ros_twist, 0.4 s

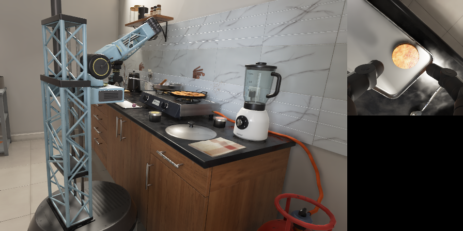R 452 471 885, 0 0 -100, -42 91 0, 67, tips 0 -46 176, 30 123 158, 0 44 178, -30 122 159. Base. Camera -464 -1168 1157, 68 69 -23, 72 -69 7

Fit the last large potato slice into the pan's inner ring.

twist: {linear: {x: -0.007, y: -0.009, z: -0.075}, angular: {x: 0.00, y: 0.00, z: -0.21}}
gripper: {position: 0.064}
thumb: {thumb_x: 0.000, thumb_y: 0.002, thumb_z: 0.000}
index: {index_x: 0.000, index_y: 0.001, index_z: -0.002}
middle: {middle_x: 0.000, middle_y: -0.003, middle_z: 0.000}
ring: {ring_x: 0.000, ring_y: 0.003, ring_z: -0.001}
cmd_vel: {linear: {x: 0.000, y: 0.000}, angular: {z: 0.000}}
